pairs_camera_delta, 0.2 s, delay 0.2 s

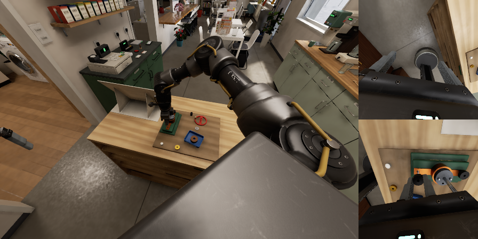R -79 14 769, 0 65 76, 0 -76 65, 25. L -542 111 367, 0 65 76, 82 -43 37, 110. Head -35 49. Camera 712, 0 -65 -76

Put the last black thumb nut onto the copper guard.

R: position x=+1 y=+13 z=+14 rotation rx=+0.0 ry=+0.0 rz=+0.1 grip=-24 | L: position x=+0 y=+0 z=+0
